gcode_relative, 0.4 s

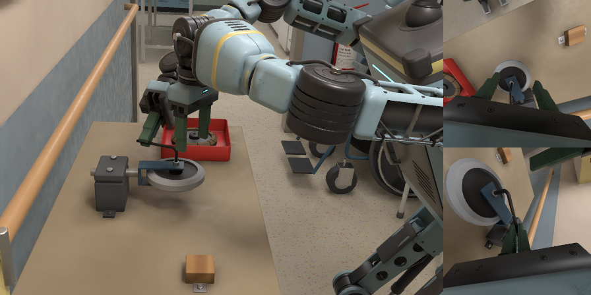R 670 15 136, 30 81 -50, 18 47 87, 5. L 571 80 169, 0 0 -100, 55 83 1, 70. Base. Camera 588 984 580, -8 -90 -43, -100 6 6

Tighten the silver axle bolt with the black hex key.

T1 G91 G1 X0.2 Y0.1 Z-2.2 A0.1 B0.1 C-0.6 S0.0
